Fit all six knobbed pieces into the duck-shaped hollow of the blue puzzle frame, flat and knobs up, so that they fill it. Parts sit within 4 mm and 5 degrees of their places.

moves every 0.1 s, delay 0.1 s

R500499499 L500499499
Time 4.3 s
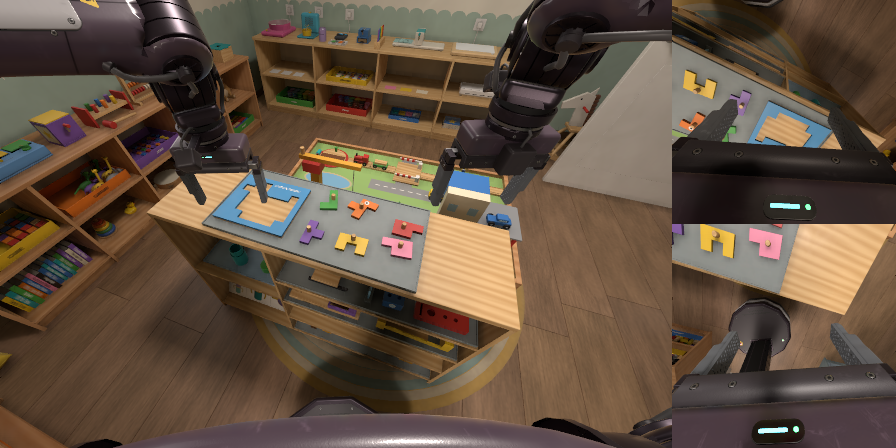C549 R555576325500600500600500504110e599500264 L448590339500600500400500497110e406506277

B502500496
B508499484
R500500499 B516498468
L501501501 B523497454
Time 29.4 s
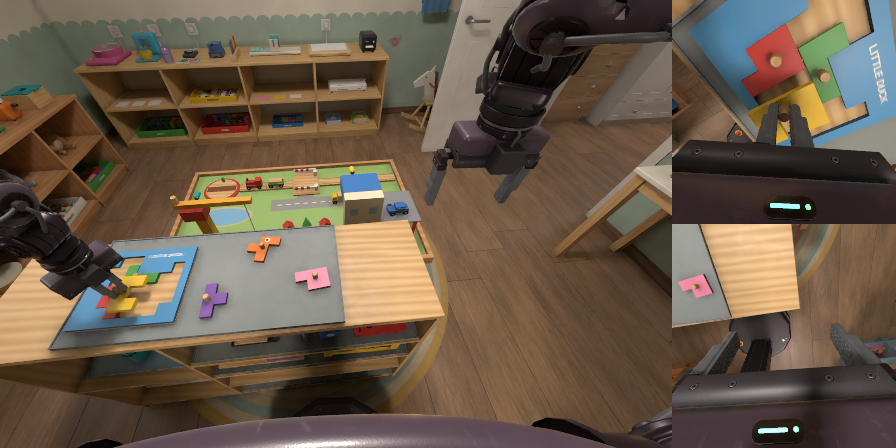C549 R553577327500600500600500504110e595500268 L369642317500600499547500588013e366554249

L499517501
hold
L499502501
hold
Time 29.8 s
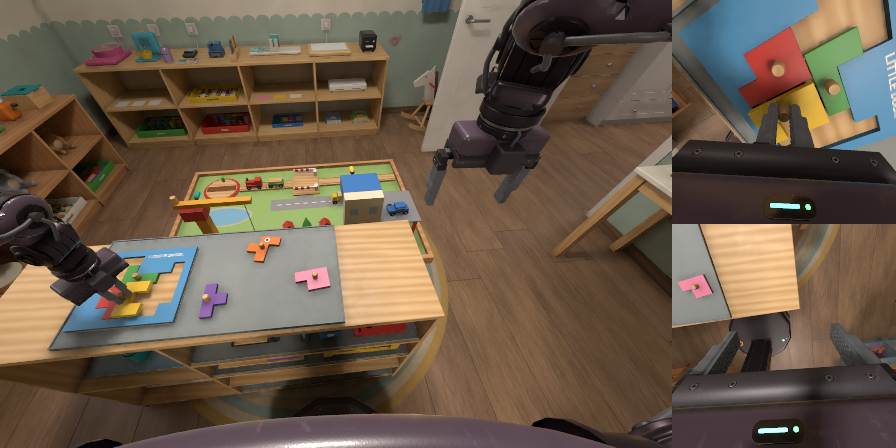C549 R553577327500600500600500504110e595500268 L368648317500600499546501589013e367554250

hold
L499505502
L499507503500499500500
L499506503
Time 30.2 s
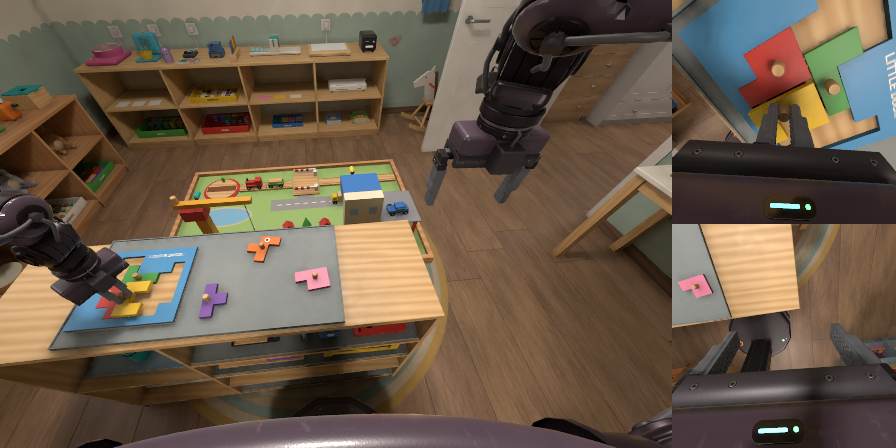C549 R553577327500600500600500504110e595500268 L368648317500600499546501589013e367555251

L498504503
L498506501
L499509500501500500500
L499508500
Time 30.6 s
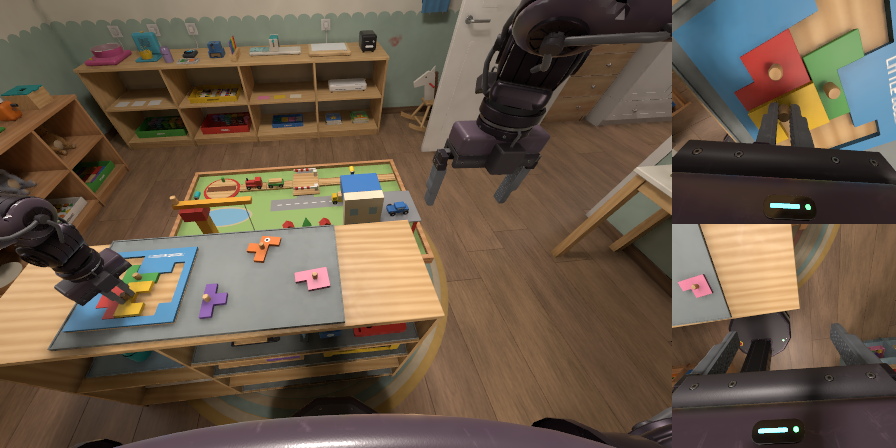C549 R553577327500600500600500504110e595500268 L368650318500600499545501589013e367555252

hold
hold
L499503501
L499504501
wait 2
L499504501500501500516
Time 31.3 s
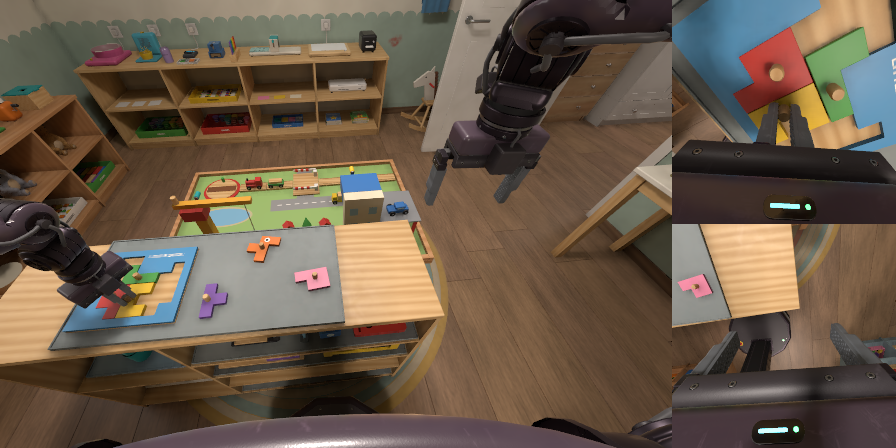C549 R553577327500600500600500504110e595500269 L368652317500600500545500589013e367555251

hold
hold
hold
hold
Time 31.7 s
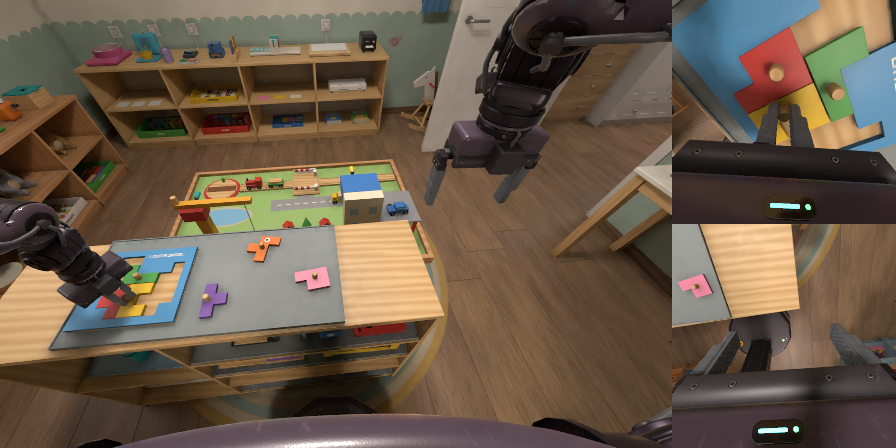C549 R553577327500600500600500504110e595500269 L368652317500600500546500589019e367555251

hold
hold
hold
L499492501
L500482501
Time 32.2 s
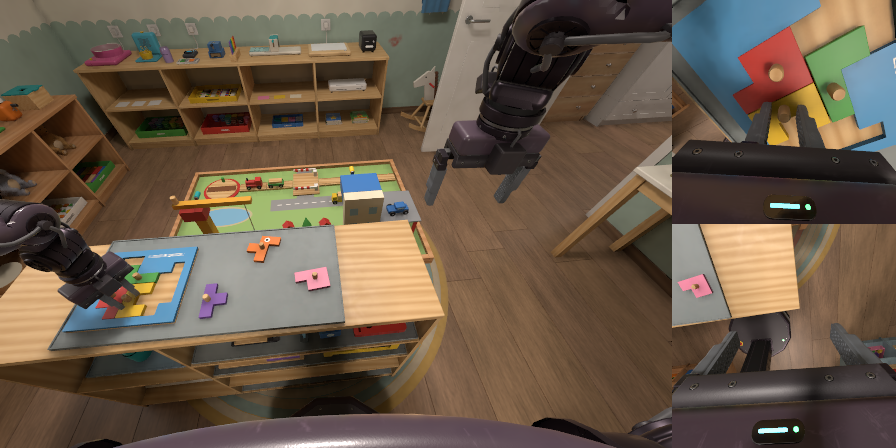C549 R553577327500600500600500504110e595500268 L368652317500600500546500589029e367555251

L504481501
L512484501
L524491501
Re506503495 L535496502e501495503
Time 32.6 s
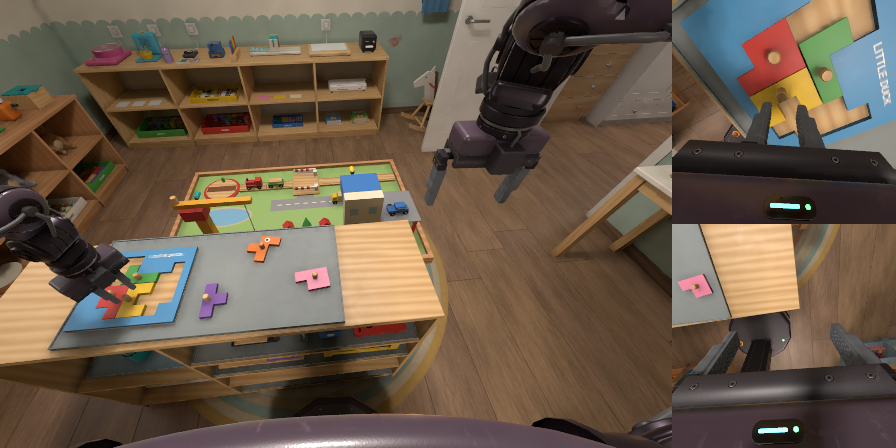C549 R553577327500600500600500504110e595500268 L372643317500600500546500589029e366554249

L545500502
L552501503
L555503502
L554502502
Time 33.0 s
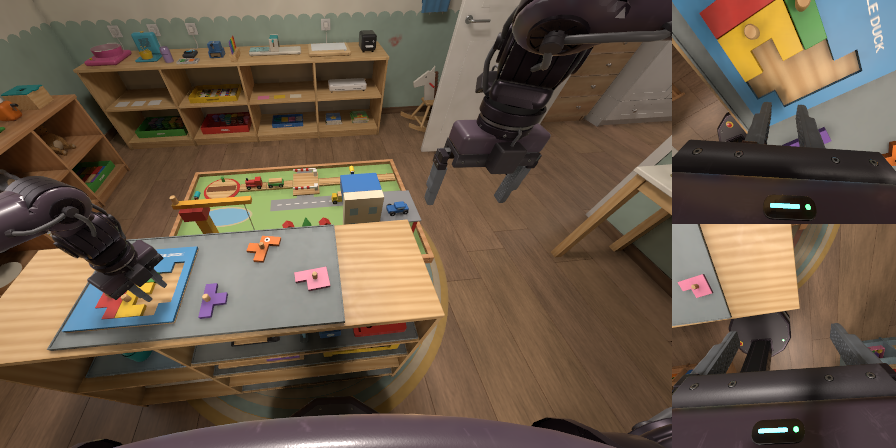C549 R553577327500600500600500504110e595500268 L394642318499600500546500589029e367552253

L548502501e508495523
L540503501e509494523
L528509502
L516514502
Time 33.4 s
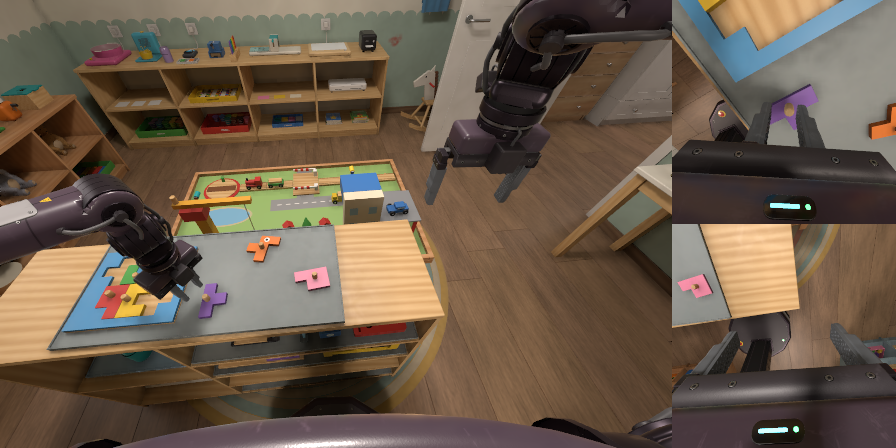C549 R552577327500600500600500504110e595500268 L414643318499600500546500589029e370551263

L506511501
L501505501500500499500
hold
hold
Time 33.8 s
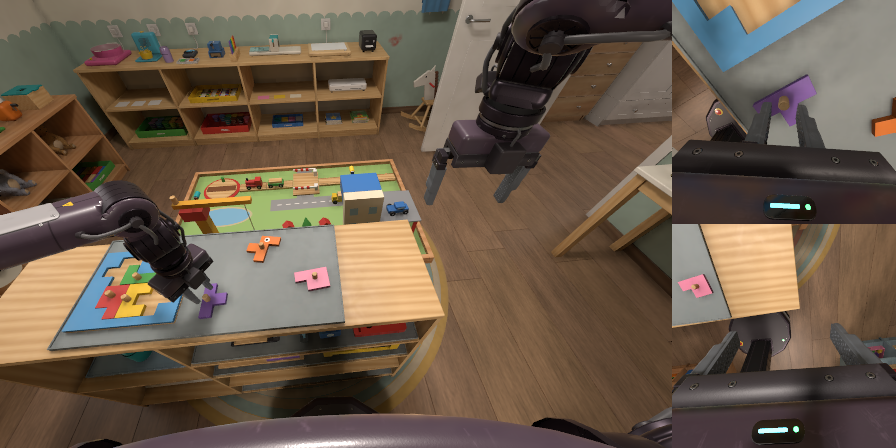C549 R552577327500600500600500504110e595500268 L417646318500600500546500589029e372552266

hold
hold
L499510501
L499519501500500500493
L499519501
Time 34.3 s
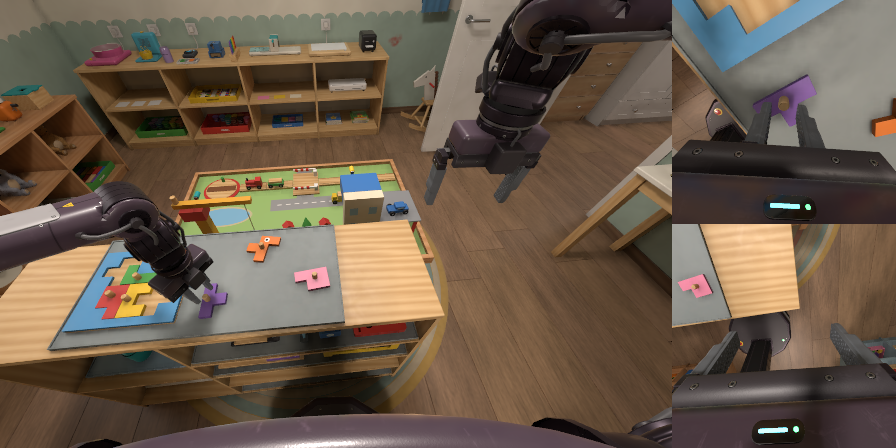C549 R552577327500600500600500504110e595500268 L417647318500600500546500589029e372552267

L499514501
L499508501
hold
hold
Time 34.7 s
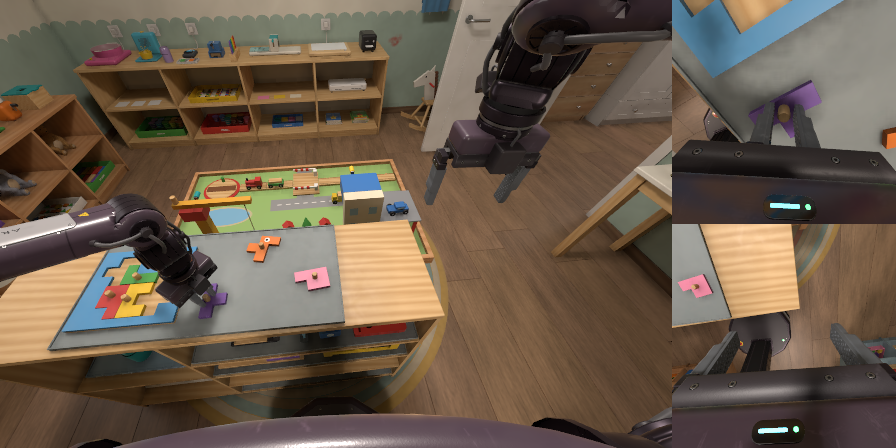C549 R552577327500600500600500504110e595500268 L417653318500600500546500589022e373554268

L499501501500500500478
hold
hold
L499502501
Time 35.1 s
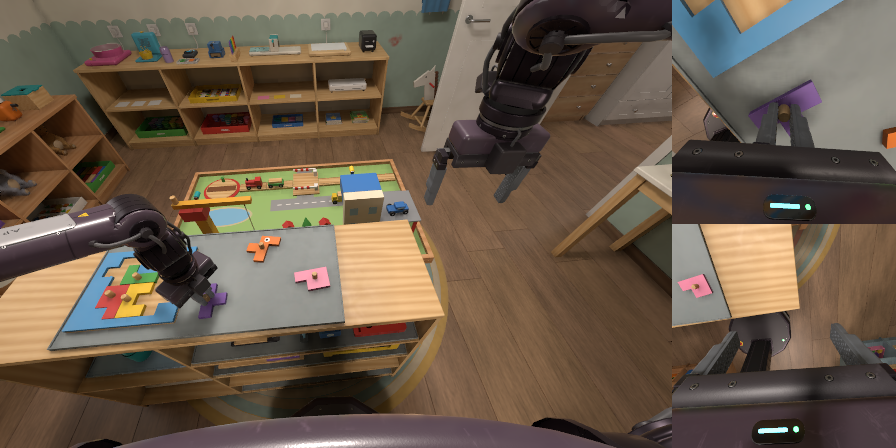C549 R552577327500600500600500504110e595500268 L417653318500600500546500589013e372554268

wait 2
L499492501
L499482501500501500500
L496476501500504500500
L492476501500510500500
